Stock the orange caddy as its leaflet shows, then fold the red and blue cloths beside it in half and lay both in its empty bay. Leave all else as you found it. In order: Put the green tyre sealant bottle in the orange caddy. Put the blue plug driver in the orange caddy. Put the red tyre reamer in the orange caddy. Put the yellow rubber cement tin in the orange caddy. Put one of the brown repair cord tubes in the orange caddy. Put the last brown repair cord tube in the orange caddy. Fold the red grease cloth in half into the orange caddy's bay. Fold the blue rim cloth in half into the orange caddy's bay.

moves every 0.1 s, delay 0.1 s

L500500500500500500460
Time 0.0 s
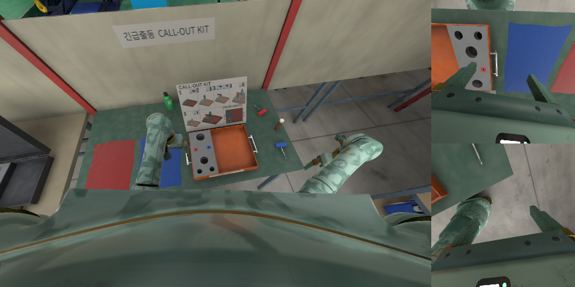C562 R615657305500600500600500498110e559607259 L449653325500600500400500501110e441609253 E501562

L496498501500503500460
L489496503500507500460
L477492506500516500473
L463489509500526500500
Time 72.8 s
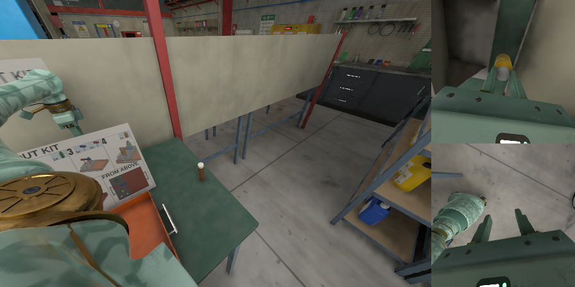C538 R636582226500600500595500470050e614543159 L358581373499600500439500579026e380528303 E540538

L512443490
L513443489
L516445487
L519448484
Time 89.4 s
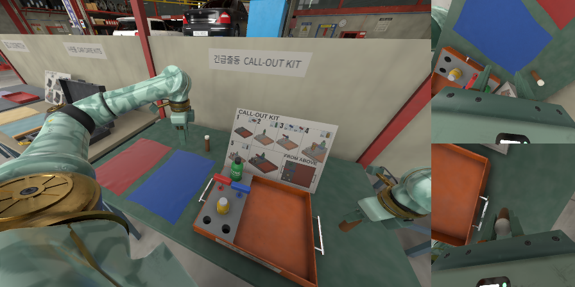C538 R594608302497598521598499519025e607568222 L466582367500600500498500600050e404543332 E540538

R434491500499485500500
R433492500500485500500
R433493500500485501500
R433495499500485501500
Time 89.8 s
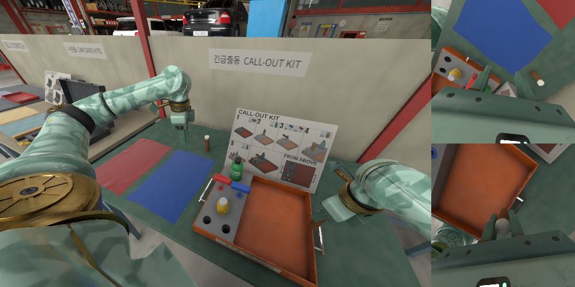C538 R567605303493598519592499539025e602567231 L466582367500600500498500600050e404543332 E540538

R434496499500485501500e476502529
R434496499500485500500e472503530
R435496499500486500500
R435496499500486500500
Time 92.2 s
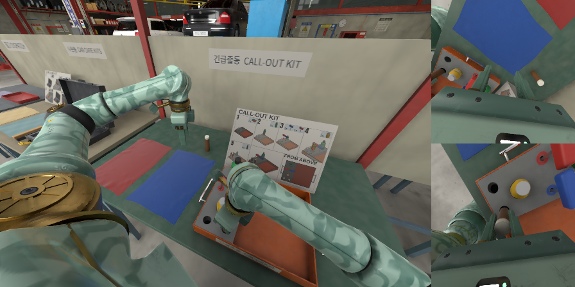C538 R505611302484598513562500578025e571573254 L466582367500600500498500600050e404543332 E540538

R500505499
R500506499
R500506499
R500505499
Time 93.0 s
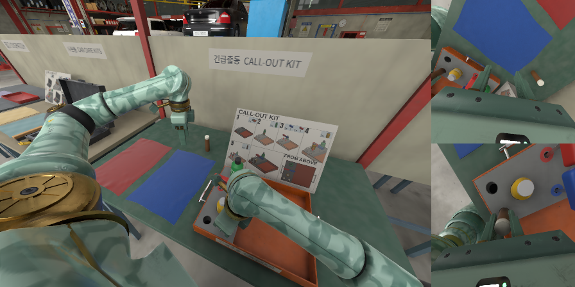C538 R505617302484598513562500578025e570577253 L466582367500600500498500600050e404543332 E540538

R501505499
R500506499
R500506499
R500505499
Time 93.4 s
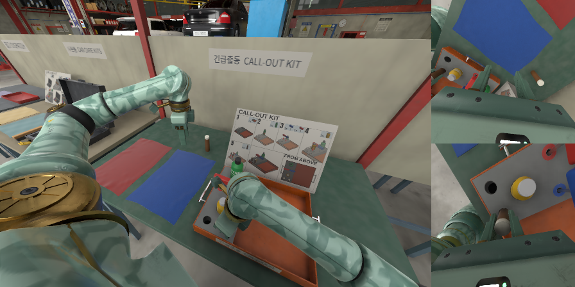C538 R505619302484598513562500578025e570578252 L466582367500600500498500600050e404543332 E540538

R500504499
hold
hold
hold
R500500499500500500515
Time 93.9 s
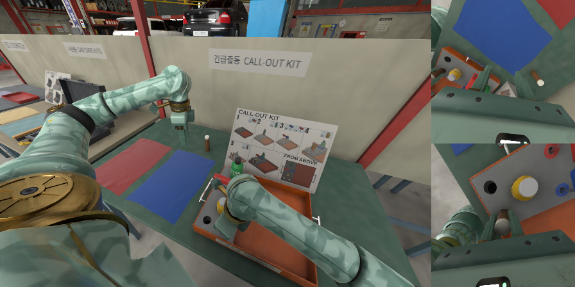C538 R505620302484598513562500578025e570579252 L466582367500600500498500600050e404543332 E540538

hold
hold
hold
R501497499 L502501503500499499505
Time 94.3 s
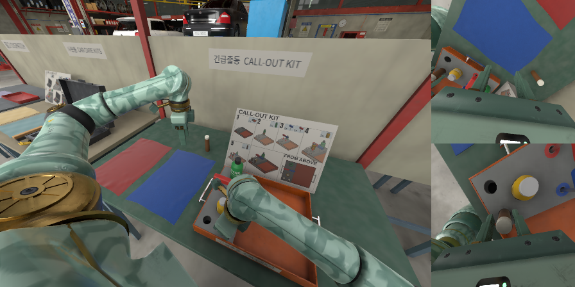C538 R505620302484598513562500578040e570579252 L466582367500600500498500600050e404543332 E540538

R501493498 L505504511501496497500
R503484498e503493503 L509509525501490494500
R505472496 L515515542502484489500
R506461495499500500510 L519522554503480486500
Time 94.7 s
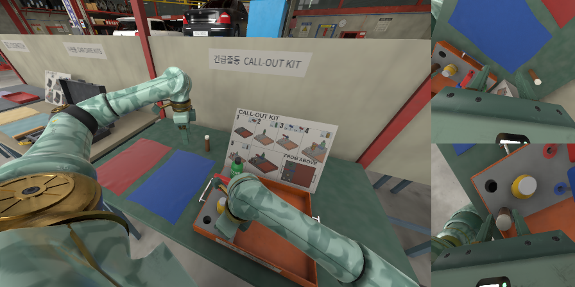C538 R506616302484598513562500578040e572575253 L469585374506600500488500599055e408545334 E540538

R507454495 L521527560505477485500
R511454493499502499500 L520531560506476485500
R519461488499506499500e521468501 L519533557508477486500
R531471481499510499500e531474491 L516531549508480488500
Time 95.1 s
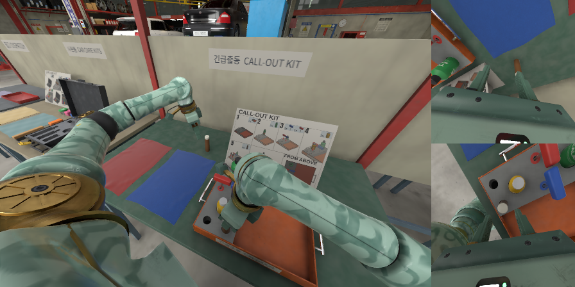C538 R510597299485598513564500577050e579561255 L477597398525596510457501590055e418553338 E540538

R544482474498514499500e541479479 L511522535507485492500
R554489469497518498500e547480469 L506512521505491495500
R557492466497519498500e547482462 L503504509
R558493465497520498500e545483457
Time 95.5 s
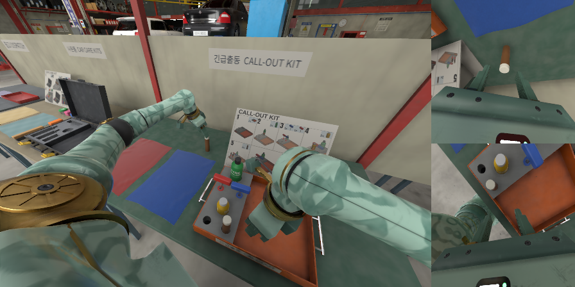C538 R528590288489598514579500561050e597553244 L482605411531593522442501581055e423557339 E540538

R558493466497520498500e542483452 L500499500
R559493467497520499500e537484447
R558493466496519499500e533485443
R558493465496519499500e527486440
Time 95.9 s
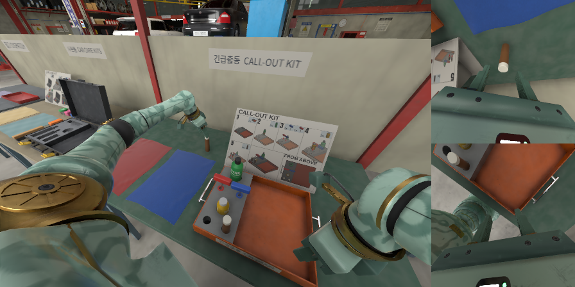C538 R552587275495599514593500537050e613547222 L482605411531592522442500581055e423557339 E540538

R558493466496520499500e521488439
R558495466496520499500e516490436
R558496465496519499500e509492438
R558497465497519499500
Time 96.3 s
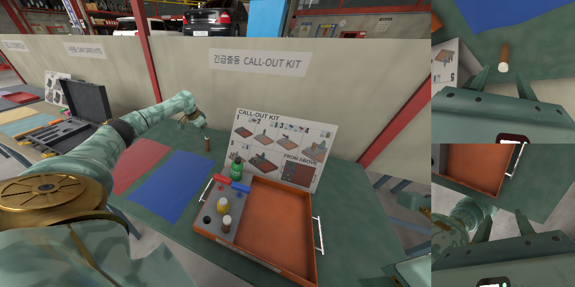C538 R575585261498599510599501510050e620544196 L482605411532592523442500581055e423557339 E540538

R558498465497520499500
R558498466496520500500
R558498465496519500500
R558498465497519500500
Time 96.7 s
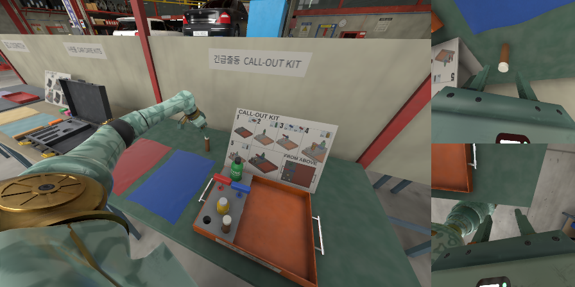C538 R599584247500600506599501483050e618541173 L482605411532592523442500581055e423557339 E540538

R558498465497520500500
R556498466497519500500
R554498467497518500500
R547498471497516500500
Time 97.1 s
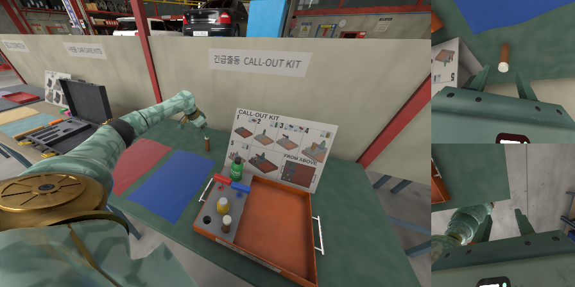C538 R622583233500600502591501458050e614540160 L482605411532592523442500581055e423557339 E540538

R534499479498512500500
R520500488499507500500
hold
R502500498
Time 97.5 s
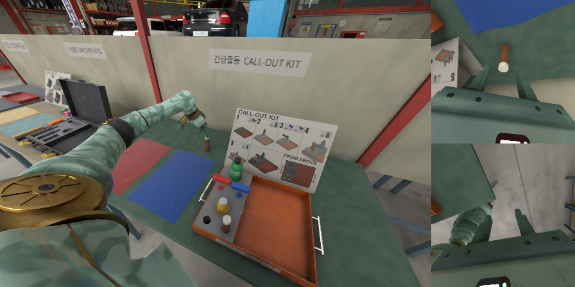C538 R635583225499600500583500445050e613540158 L482605411531592523442500581055e423557339 E540538

hold
R500499499
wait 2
R500500500
L501499499
hold
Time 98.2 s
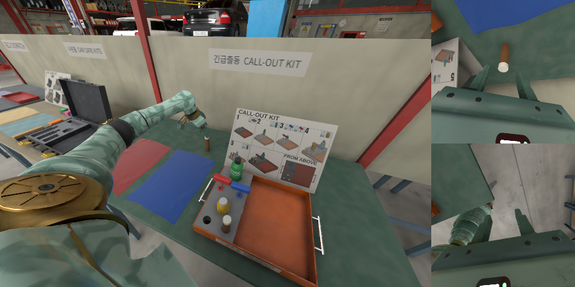C538 R635583225500600500583500445050e613540158 L482605411531592523442500581055e423557339 E540538

hold
L499500500
L500501500
L502509502
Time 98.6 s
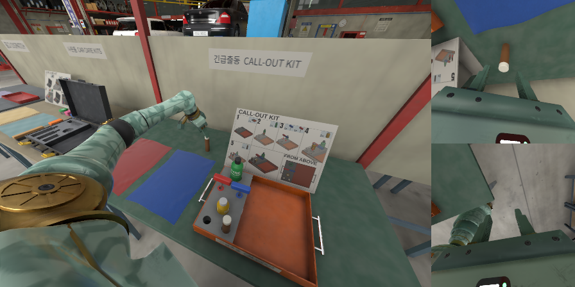C538 R635583225500600500583500445050e613540158 L482605411531592523442500581055e423557339 E540538

L504518504500499500491
L507527507
L509532508
L509529506
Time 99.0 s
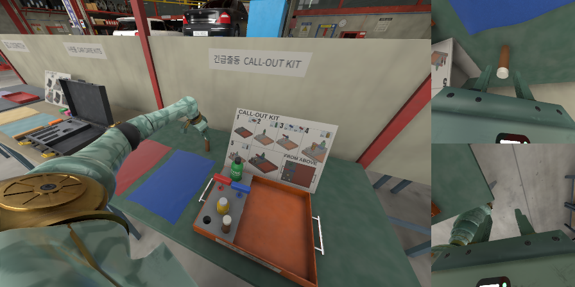C538 R635583225500600500583500445050e613540158 L485615414531592522441500581046e429562340 E540538

L506521505
L503511503
L501503501501500500460
L500499500501500500460
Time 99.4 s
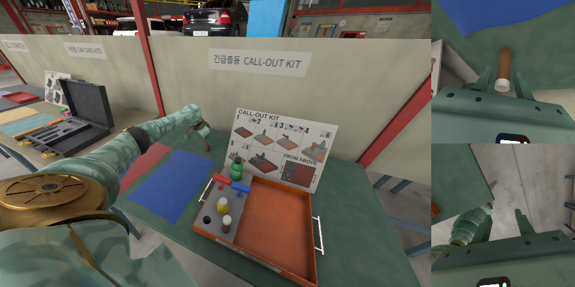C538 R635583225500600500583500445050e613540158 L486621415531592523441500581040e433564340 E540538

L500499499500500500460
hold
L500499500
L500494499
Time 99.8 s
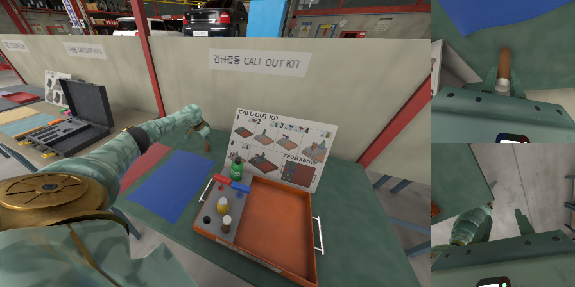C538 R635583225500600500583500445050e613540158 L487621415531592523441500581025e433564340 E540538

L500488497500502500500
L500480487500508500500
L502476474500515500500
L503478456500524500500
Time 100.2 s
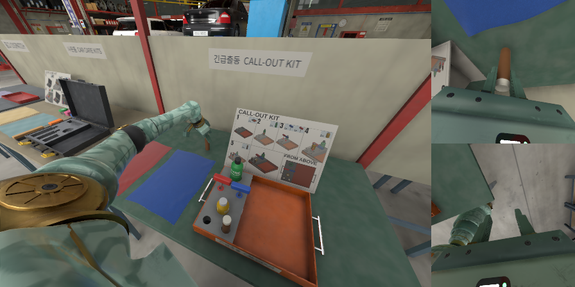C538 R635583225500600500583500445050e613540158 L487614410533592520450499586025e427562339 E540538

L504483442499531499500
L504486435499535499500
L504487433498537500500
L503487432498538500500
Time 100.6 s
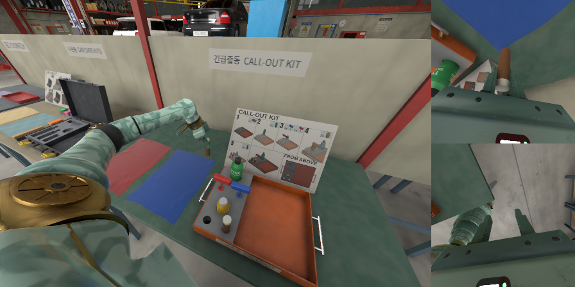C538 R635583225500600500583500445050e613540158 L489608385539592503494499600025e413558335 E540538

L503487432499538500500
L502489432499537500500
L502491432498538500500
L502493432498538500500
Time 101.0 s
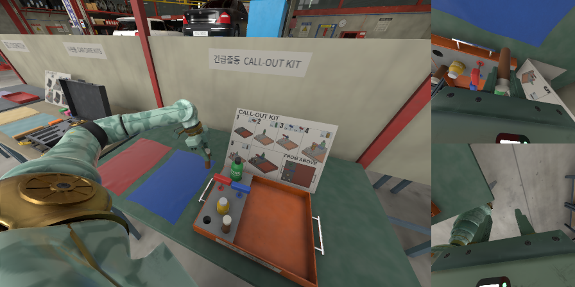C538 R635583225500600500583500445050e613540158 L490603357535592483546499589025e407554332 E540538

L501495432499537501500
L500496431499537501500
L500496432499538500500
L501496434499537500500
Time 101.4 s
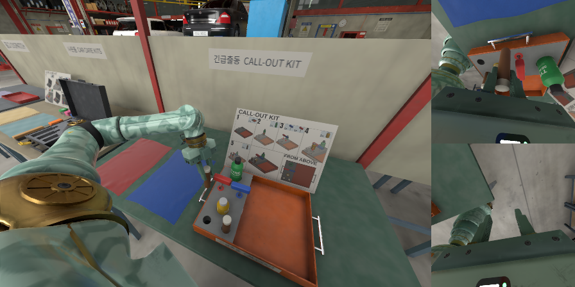C538 R635583225500600500583500445050e613540158 L490602330521592468584499554025e407555332 E540538

L501498436499536500500
L500504447499530500500
L499510461499522500500
L499512479499512500500
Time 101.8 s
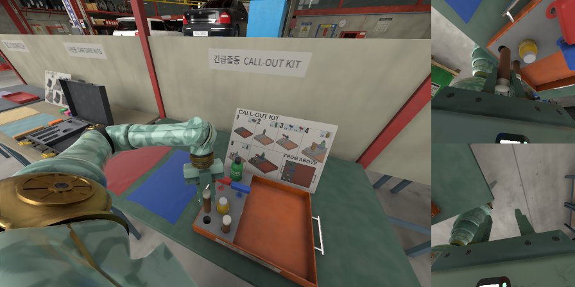C538 R635583225500600500583500445050e613540158 L490603308506592462599500515025e415561335 E540538

L500512491499505500500
L500508498
hold
hold
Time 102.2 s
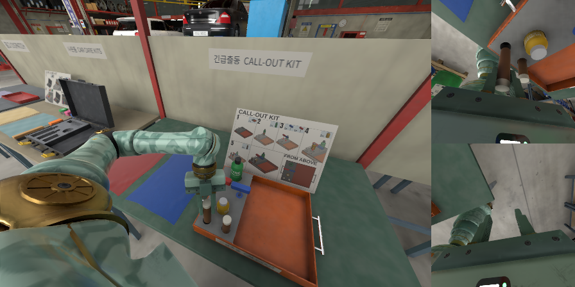C538 R635583225500600500583500445050e613540158 L490607306504592461599500510025e416563335 E540538

hold
L499500500
L498502502
L498503503
L498504503
L498504503
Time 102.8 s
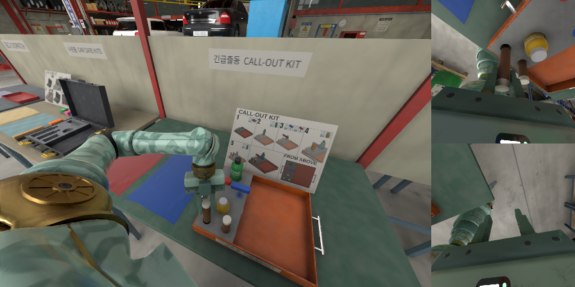C538 R635583225500600500583500445050e613540158 L490608307504592461599500510025e415563334 E540538

L499504500
L500504498
L500505497
L500505499
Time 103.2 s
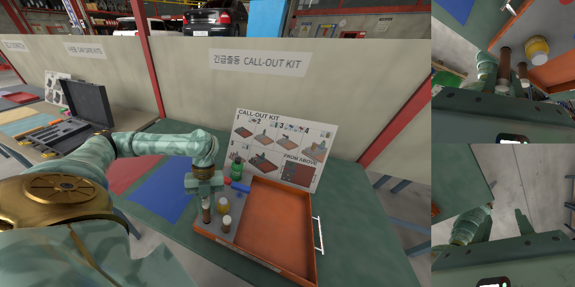C538 R635583225500600500583500445050e613540158 L489610307504592461599500510025e415564334 E540538

L500505500
L500505501
L500506500
L499506499
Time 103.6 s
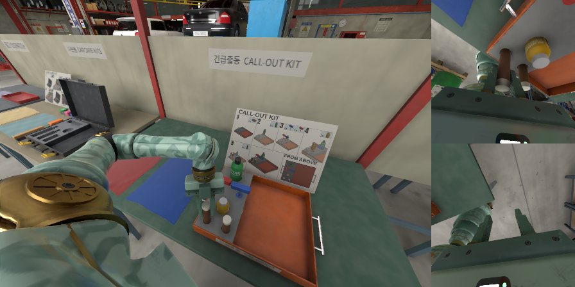C538 R635583225500600500583500445050e613540158 L489612307504592461599500510025e415565333 E540538

L499506499
L500505500
L500505500
L500505500
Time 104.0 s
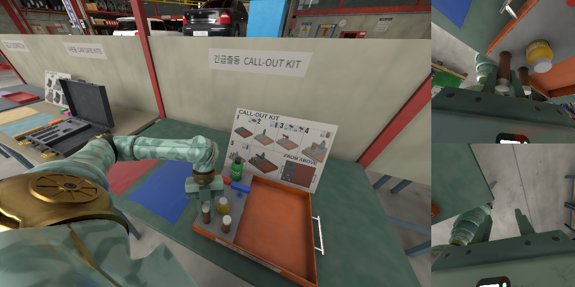C538 R635583225500600500583500445050e613540158 L489615307504592461599500510025e414566333 E540538

L499506500
L500506500
L500505500
L500505500
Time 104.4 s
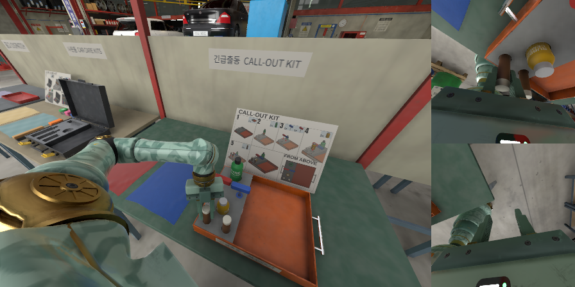C538 R635583225500600500583500445050e613540158 L489617307504592461599500510025e414568332 E540538

L499505500
hold
hold
hold
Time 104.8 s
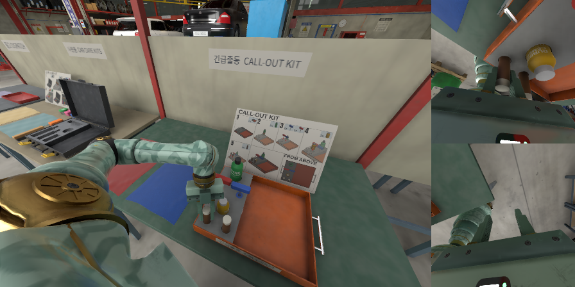C538 R635583225500600500583500445050e613540158 L489618307505592461599499510025e414568332 E540538

L500500500500500500500
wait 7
L500500500500500500515
hold
hold
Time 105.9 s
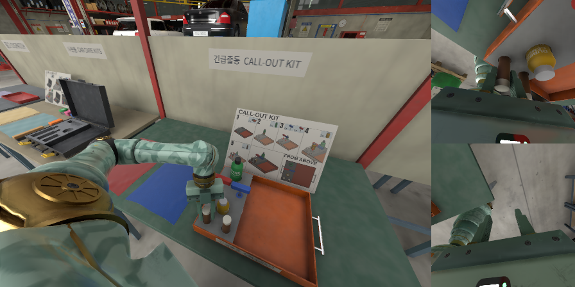C538 R635583225500600500583500445050e613540158 L489618307504592461599500510040e414568332 E540538

L499496501
L499492503
L499480508
L498467513
